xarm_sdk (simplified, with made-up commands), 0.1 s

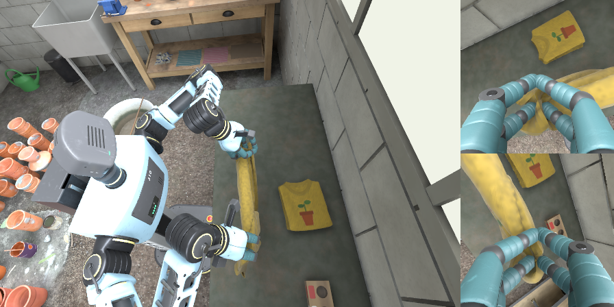R 460 -152 1200, 44 10 -89, 87 -31 39, 0, tips 18 -4 131, 19 5 133, -19 7 130, -19 -9 130. L 448 127 1204, 48 11 -87, -22 -94 -24, 0, tips 19 3 130, 19 -5 132, -19 -6 130, -19 11 130. Base. Camera 486 -233 1805, -14 49 -86, 99 8 -11
right.set_servo_cartesian([460.1, -151.9, 1199.5, 156.2, -12.9, 76.1])
right.set_gripper_position(0)
right.move_thumb(18.3, -3.9, 130.8)
right.move_index(18.6, 4.9, 132.8)
right.move_middle(-18.6, 6.6, 129.6)
right.move_ring(-18.6, -9.4, 130.4)
left.set_servo_cartesian([447.6, 126.8, 1203.7, -164.3, -25.6, -20.3])
left.set_gripper_position(0)
left.move_thumb(18.6, 3.4, 130.5)
left.move_index(18.6, -5.4, 132.4)
left.move_middle(-18.6, -6.3, 130.1)
left.move_ring(-18.6, 11.3, 130.2)
base.move(0.0, 0.0, 0.0)

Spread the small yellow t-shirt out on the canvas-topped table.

right.set_servo_cartesian([460.4, -154.3, 1199.2, 156.2, -12.9, 76.0])
right.move_thumb(18.4, 25.4, 109.7)
right.move_index(18.6, -38.2, 94.4)
right.move_middle(-18.6, -30.3, 99.5)
right.move_ring(-18.6, 29.9, 99.8)
left.set_servo_cartesian([447.9, 124.5, 1203.9, -164.3, -25.6, -20.3])
left.move_thumb(18.6, -23.8, 110.4)
left.move_index(18.6, 36.6, 95.0)
left.move_middle(-18.6, 31.7, 98.8)
left.move_ring(-18.6, -28.3, 101.1)
base.move(-1.2, 5.4, 0.1)
